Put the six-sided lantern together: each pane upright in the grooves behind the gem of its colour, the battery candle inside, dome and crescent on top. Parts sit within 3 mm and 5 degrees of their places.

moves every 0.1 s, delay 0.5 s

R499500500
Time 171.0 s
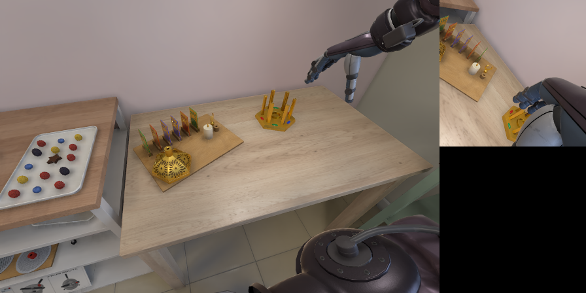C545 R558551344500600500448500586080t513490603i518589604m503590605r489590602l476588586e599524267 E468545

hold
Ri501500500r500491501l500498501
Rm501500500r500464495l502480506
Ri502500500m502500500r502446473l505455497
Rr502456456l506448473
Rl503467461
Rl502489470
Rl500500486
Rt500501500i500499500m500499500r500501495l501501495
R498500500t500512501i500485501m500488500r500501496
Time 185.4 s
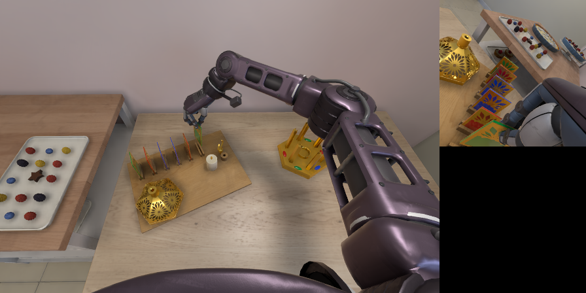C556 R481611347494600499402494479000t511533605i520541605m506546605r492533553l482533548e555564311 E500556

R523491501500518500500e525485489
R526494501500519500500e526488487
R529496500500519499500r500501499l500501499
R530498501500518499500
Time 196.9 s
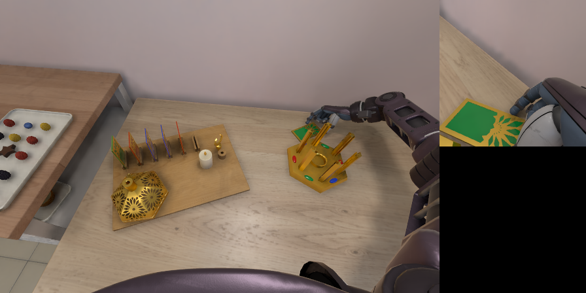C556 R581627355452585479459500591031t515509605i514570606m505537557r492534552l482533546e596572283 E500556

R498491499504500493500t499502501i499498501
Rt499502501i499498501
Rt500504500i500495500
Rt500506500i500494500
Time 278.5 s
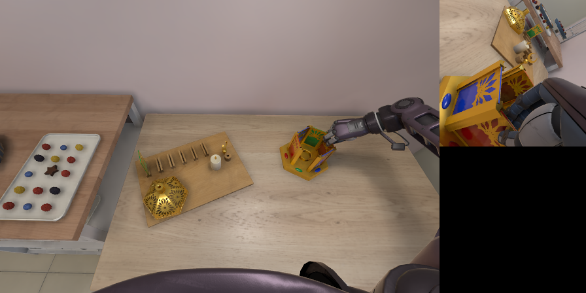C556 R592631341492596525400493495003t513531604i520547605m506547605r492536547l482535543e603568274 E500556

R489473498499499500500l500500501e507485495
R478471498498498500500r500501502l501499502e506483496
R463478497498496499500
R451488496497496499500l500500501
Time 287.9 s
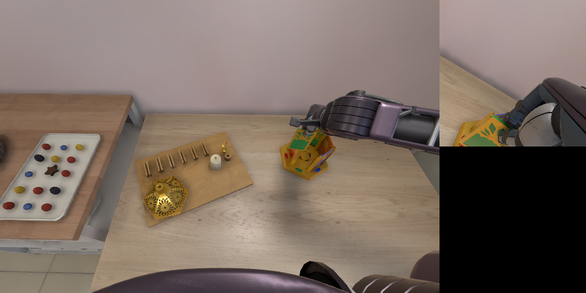C556 R561601330502600506535493593000t513532605i520543606m507544606r492535547l482535543e609548268 E500556

R502501500500501500500
hold
Rt503515495i500497499m498492496r500501500
hold
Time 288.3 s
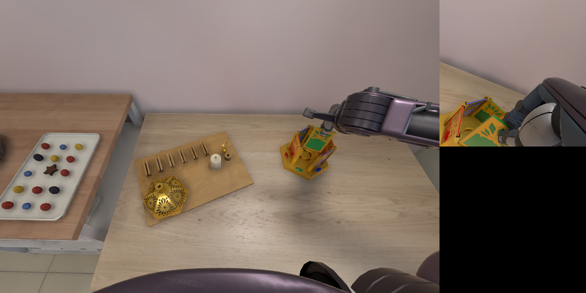C556 R571601330504600506551493586000t513532605i520543606m507544606r492535547l482535543e610545265 E500556

hold
hold
hold
hold
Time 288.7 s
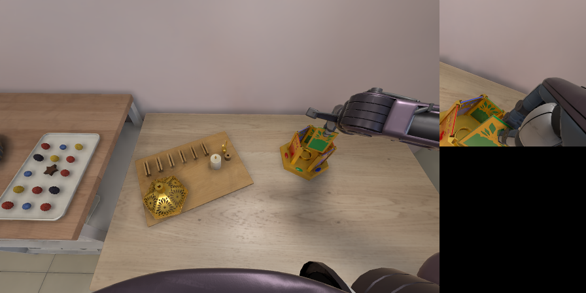C556 R572601330504600506552493585000t513532605i520543606m506544606r492536547l482535543e610545264 E500556

R498504500499502502500
R498509501499503503500
R499510502500502502500t503515494m499493496
R499509501500501501500
R499510500
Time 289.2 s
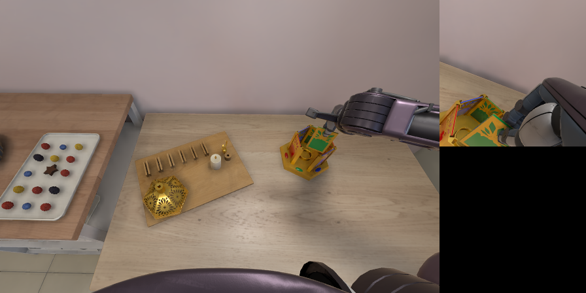C556 R572601330504600506552493585000t513532605i521543606m506544606r492536547l482535543e610545264 E500556

R499514499
R499521499
R499528499
R499531500
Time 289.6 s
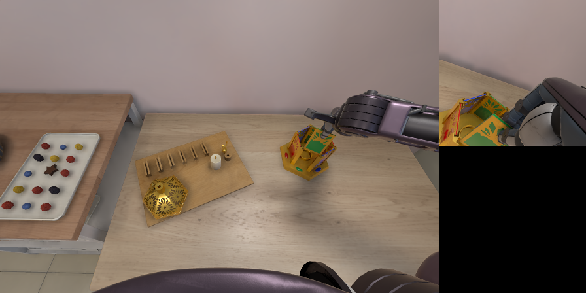C556 R572605330501600505554495584000t513532605i521543606m506544606r492536547l482535543e609546265 E500556

R499531500e496507509
R499527499
R499521499
R499516499
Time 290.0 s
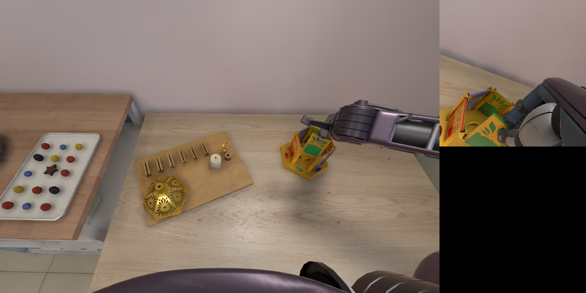C556 R572611330501600505554496584000t513532605i521543606m506544605r492536547l482535543e609548267 E500556

R499510500
R499504500
hold
hold
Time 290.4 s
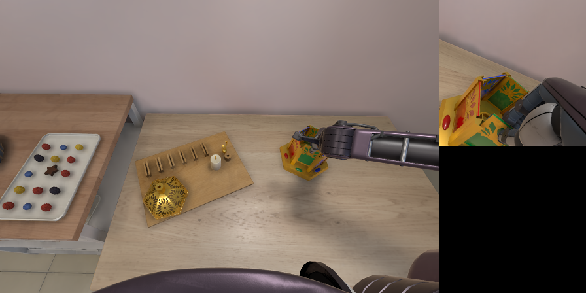C556 R572625330501600505554496584000t513532605i521543606m506544605r492536547l482535543e607553271 E500556

R499500500t501511496i499497499m499495498
R499501500t500504499i500499500m500498499
Rt500499500i500501500m500501500
Rt500497500i500503501m500503500
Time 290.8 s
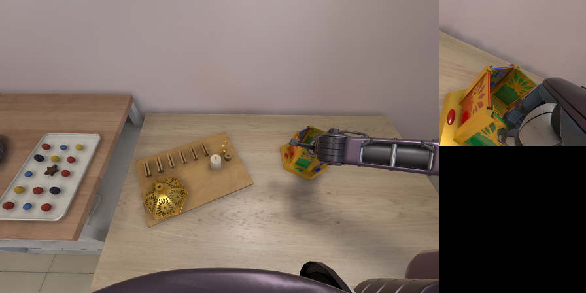C556 R572630330501600505554496584000t513532605i521543606m506544605r492536547l482535543e606555272 E500556

Rt501495500i500507501m500505500
Rt500492499i499514499m500509499r500498502l500499503
Rt500495500i499510499m500507500r500497503
Rt499499500i500507499m500504500r500500504l501498505
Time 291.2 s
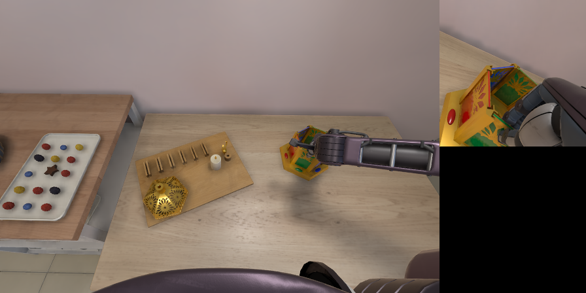C556 R572631330501600505554496584000t513532605i521543606m505544606r492536547l482535543e606555272 E500556

R499498499t500501500i500501499r500500503l500499502
R499492499r500500502
R498485500t500497500i500502500m500504500r500500502l500500501
R493478500500495499500t500484500i500515500m500516500r500500502
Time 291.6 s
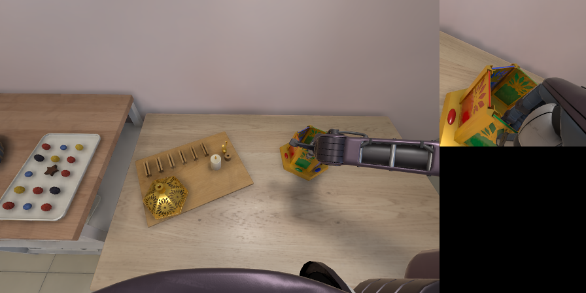C556 R572631330501600505554496584009t513527605i521549607m505549605r492536547l482535543e606555272 E500556

R486474500499490498500t500483500i500516500m500517500
R478480500499487498500r500500502l500500501
R472490500499484497500l500500501e495494511
R466498501499483497500i500502500l500500501e490495517
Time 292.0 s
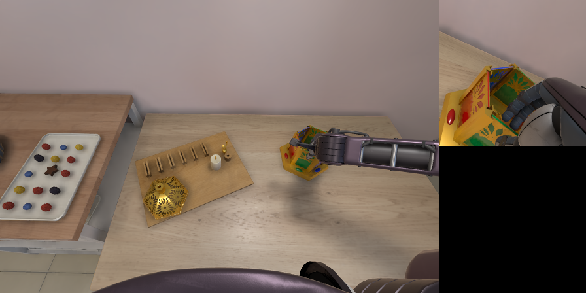C556 R572629330501600505554496584015t513525605i520554605m505553605r492534552l482533547e607554272 E500556

R460502501499483497500r500500501e486498524
R456505501499482497500l501500501e480500529
R453506500499482497500
R453506500499482497500
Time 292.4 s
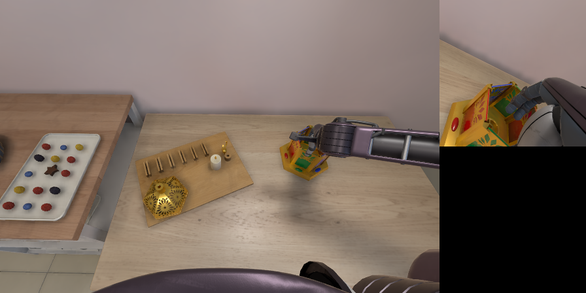C556 R566620331502600504543495590046t513510605i520569605m505569606r492534554l482533548e607551271 E500556

R453507500499482497500
R453507501499483497500e470501529
R453506501499483498500e467500527
R453505501499482497500e467501524
